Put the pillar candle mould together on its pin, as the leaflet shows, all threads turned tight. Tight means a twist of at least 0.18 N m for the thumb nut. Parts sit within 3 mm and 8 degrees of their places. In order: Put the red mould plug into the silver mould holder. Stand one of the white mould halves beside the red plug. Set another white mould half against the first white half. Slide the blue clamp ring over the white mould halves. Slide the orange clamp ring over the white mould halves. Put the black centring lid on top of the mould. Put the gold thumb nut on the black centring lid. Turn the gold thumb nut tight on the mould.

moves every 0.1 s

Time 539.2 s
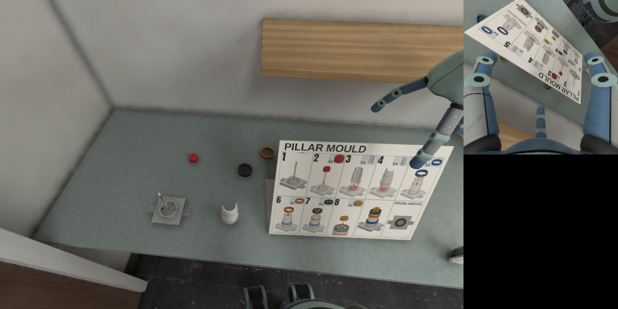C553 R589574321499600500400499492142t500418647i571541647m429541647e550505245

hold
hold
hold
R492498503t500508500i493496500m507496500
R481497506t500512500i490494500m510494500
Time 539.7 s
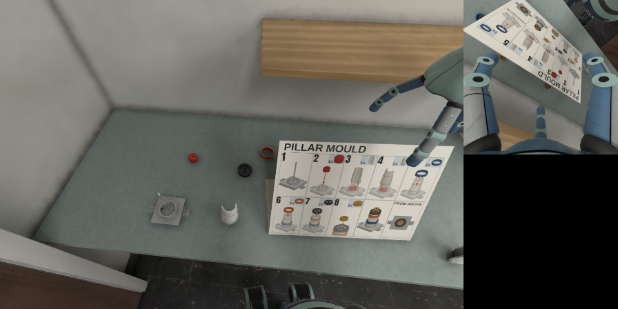C553 R586573322499600500400499492137t500423647i567538647m433538647e550505244

R467499510t500511500i490495500m510495500
R455502513t500508499i491495499m509495499
R446507515t500506500i491495500m509495500
R442511516t500505500i491494500m509494500
R440514516t500506500i490494500m510494500
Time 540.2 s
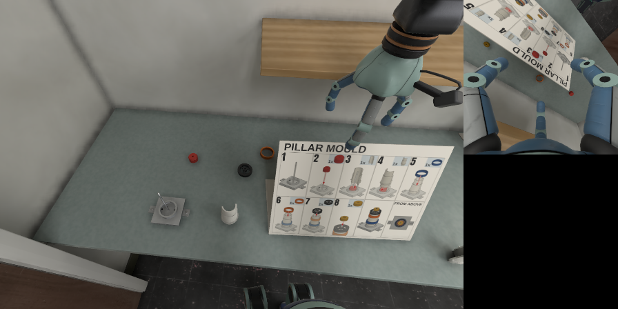C553 R560576329500600499400500492106t500436647i552530647m448530647e552505243

R440516516t500507500i490494500m510494500
R440518517t500508500i490494500m510494500
R440519517t500508500i490494500m510494500
R440520518t500508500i490494500m510494500
R442521518t500508500i490494500m510494500
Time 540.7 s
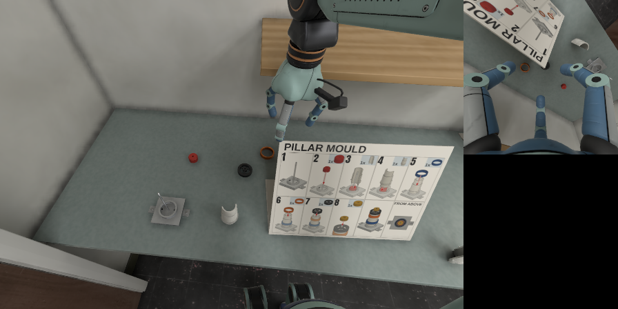C553 R529586338501600499400501492075t500448647i537521647m463521647e551507255

R442522518501500501500t500508500i495498500m505498500
R442523519t500511500i496498500m504498500
R443524520t500512500
R444525520t500503499i493496498m507496498
R446525521t500511497i482490494m518490494
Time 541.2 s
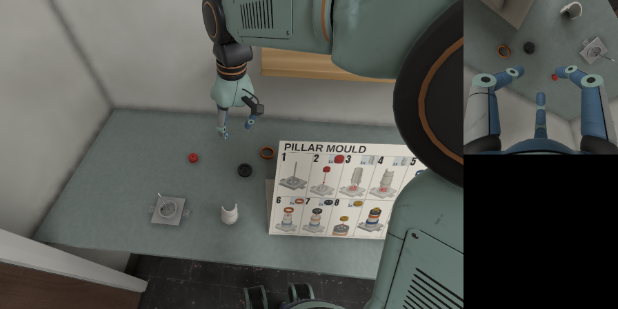C553 R498598348501600499400501492054t500461646i529517646m471517646e540514273

R446526523t500505499i495497499m505497499
R448528525t500512498i491495497m509495497
R449530527t500498502i510506503m490506503
R454530529
R461528529
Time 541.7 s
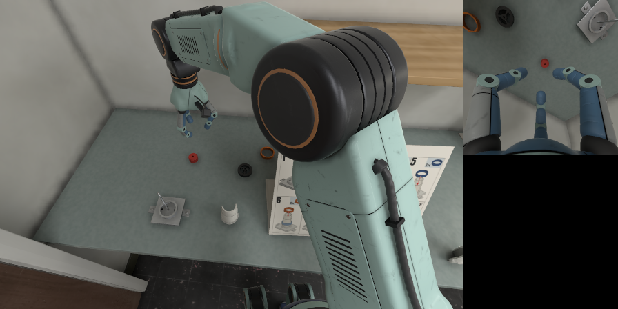C553 R472613362501600499400501492051t500466647i528517646m472517646e522531292

R472524526
R482518521t500499500
R491510512i501500500m499500500
R497504505
hold
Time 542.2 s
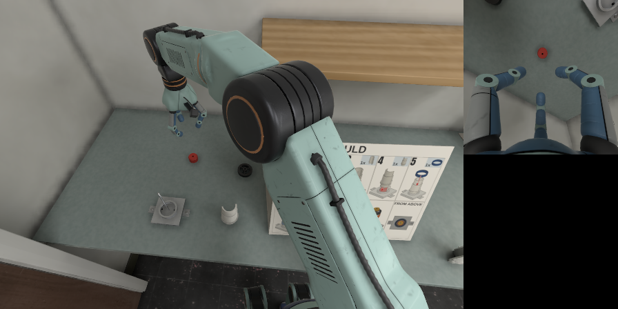C553 R465619369500600500400500492055t500464647i531518647m469518647e514543300

hold
hold
R500502500
R500508500e500508500
R500516500e500517499
R500522499e500523500
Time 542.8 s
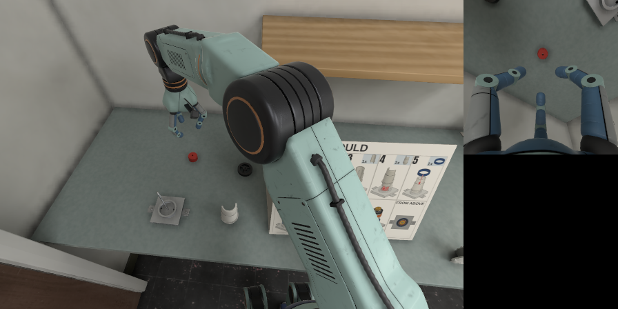C553 R465620369500600500400500492055t500464647i531518647m469518647e514544300

R500524499e500523500
R500524501e500522500
R500522501e500521500
R500520500e500520500
R500519500e501520500
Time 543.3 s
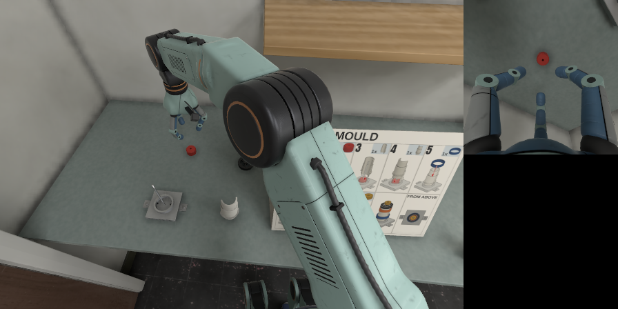C553 R465622369500600500400500492055t500464647i531518647m469518647e514545299

R500519501e501520501
R500519501e501520501
R500519500e501519501
R500520500e501519501
R500518500e501518501
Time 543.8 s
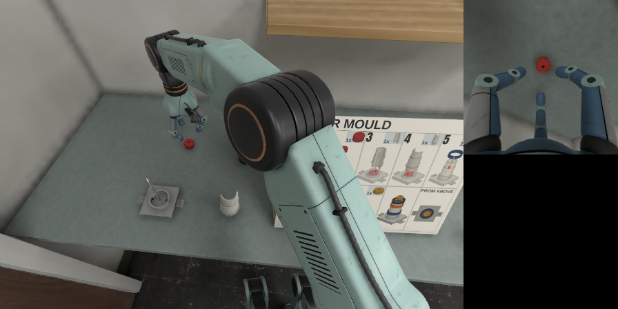C553 R465622367500600500400500492055t500464647i531518647m469518647e515545298

R500511500e502515500
hold
hold
hold
hold
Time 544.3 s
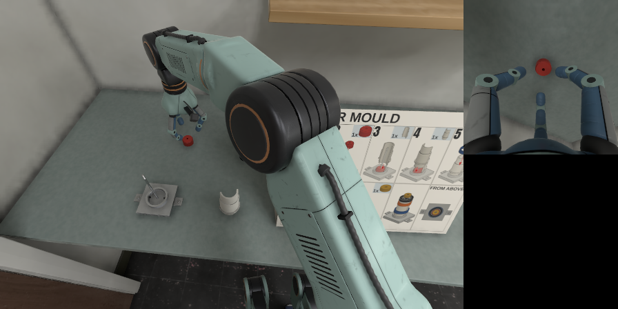C553 R465620366500600500400500492055t500464647i531518647m469518647e515544297

hold
R499508498t500505500i496498500m504498500
R499515496
R499520495t500505500i496498500m504498500
R499521497t500505500i496498500m504498500
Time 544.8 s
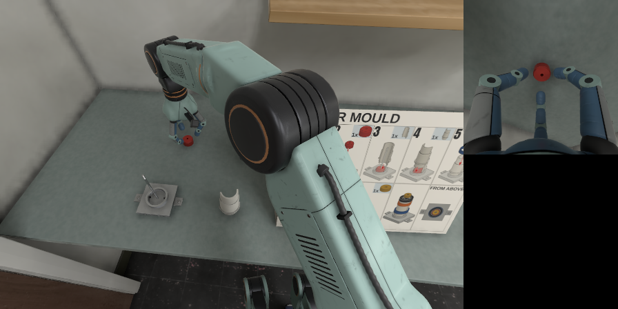C553 R465625365500600500400500492047t500469647i528516646m472516646e515544297

R499518498t500505500i496498500m504498500
R500512500t500505500i496498500m504498500
R500506500t500505500i496497500m504498500
R500502500t500505500i496497500m504497500
Rt500505500i496497500m504497500
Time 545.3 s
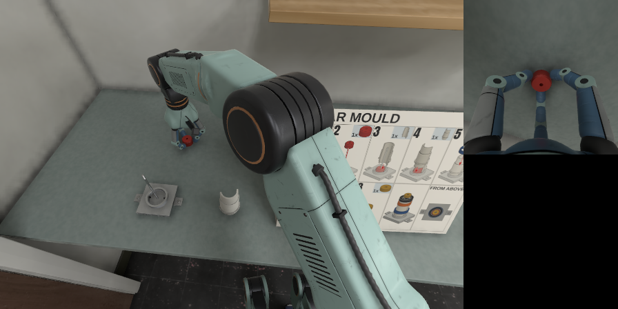C553 R464631364500600500400500492033t500477647i522513647m478513647e514545298

R500499499t500503500i496498500m504497500
R499492496t500504498i495498498m505497498
R497483491t500508496i490495495m510494495
R494473480t500511495i486492493m514492493
R491464469
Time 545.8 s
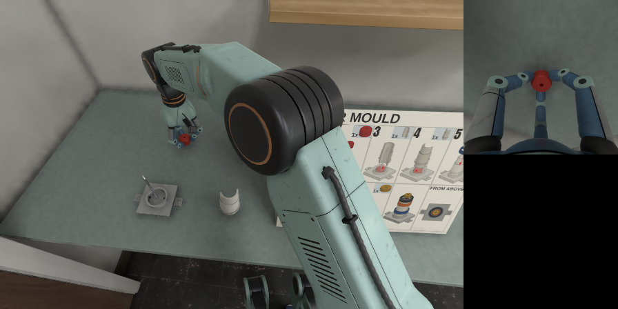C553 R463624360500600500400500492029t500479646i520512646m479512646e515540294

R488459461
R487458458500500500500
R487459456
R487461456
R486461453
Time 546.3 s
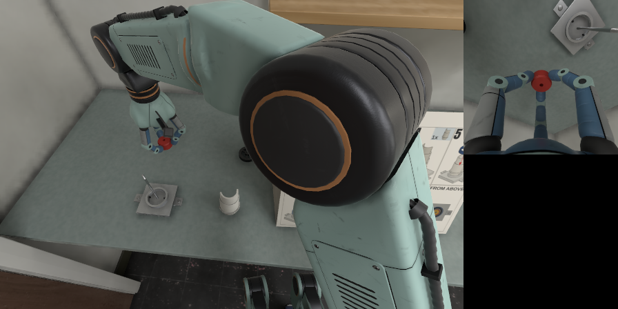C553 R457602337500600501400500492029t500479646i520511646m480512646e519525279

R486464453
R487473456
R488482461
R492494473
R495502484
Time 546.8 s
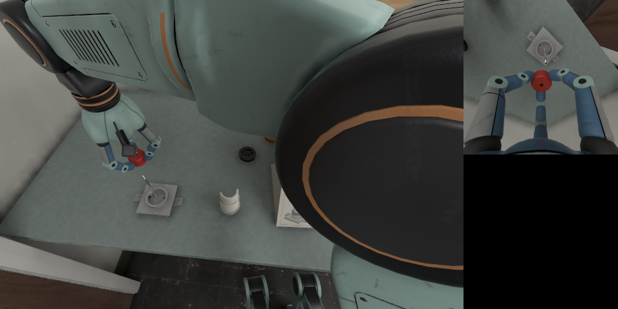C553 R451590316500600501400500492028t500479646i520511646m480512646e523518269

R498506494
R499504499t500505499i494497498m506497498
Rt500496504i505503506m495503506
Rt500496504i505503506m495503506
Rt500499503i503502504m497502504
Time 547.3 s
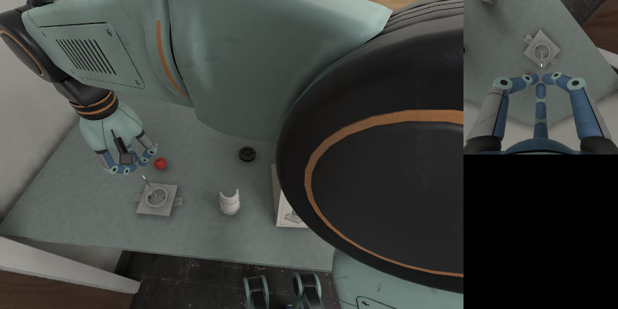C553 R450591314500600500400500492011t500486646i512507645m488507645e522518268

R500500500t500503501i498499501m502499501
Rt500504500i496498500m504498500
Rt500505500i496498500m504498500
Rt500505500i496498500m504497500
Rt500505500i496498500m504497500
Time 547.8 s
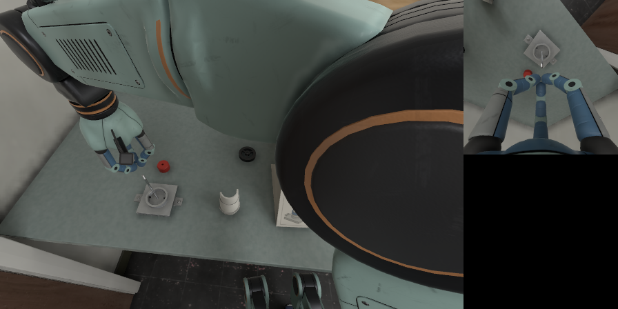C553 R450591314500600500400500492002t500492647i508505646m492505647e522518268

Rt500501500i501500500m499500500
R500502506t500484500i513507500m487507500
R500505514t500471500i523513499m477513499
R500518524500502500500t500475500i521512500m479512500
R500533533500504500500
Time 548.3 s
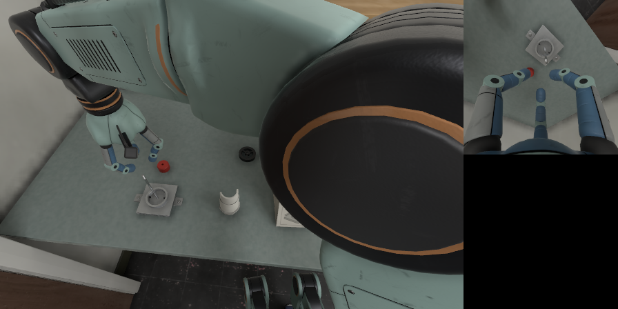C553 R450595320500600500400500493044t500468647i525515646m475514647e520520271

R501546537500505500500
R501551537500505500500
R501545530501504501500
R500535523
R500521513501501500500
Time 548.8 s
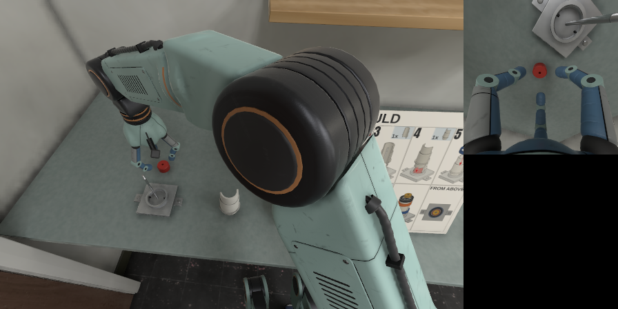C553 R450618337500600500400500500055t500464647i531518647m469518647e513531283

R500510505
R500503501
hold
hold
R499507501t500506500i496497500m505497500
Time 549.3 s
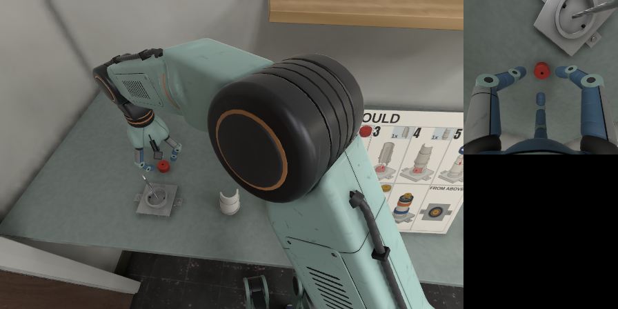C553 R450621338500600500400500501055t500464647i531518647m469518647e512533284

R498514501
R498519501t500506500i496498500
R498520501t500506500i495498500m505497500
R499516500t500506500i495498500m505497500
R500510500500500501500t500506500i496497500m505497500
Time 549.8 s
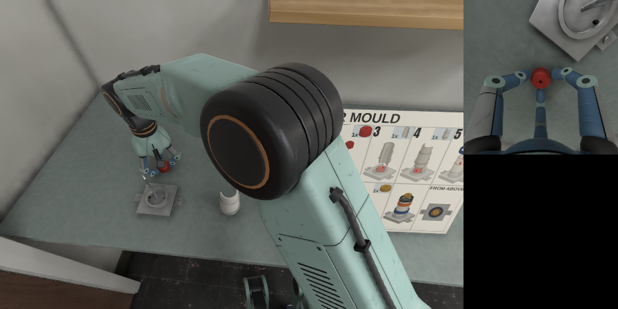C553 R449630339500600500400500501037t500475647i524514647m477513647e510536286

R500505500t500506500i496497500m505497500
R500502500t500506500i496497500m505497500
Rt500501500i495498500m505497500
R500499499t500504498i496498498m504497498
R500492498t500508496i491495496m510494495
R500482496t500513494i486492493m514492492
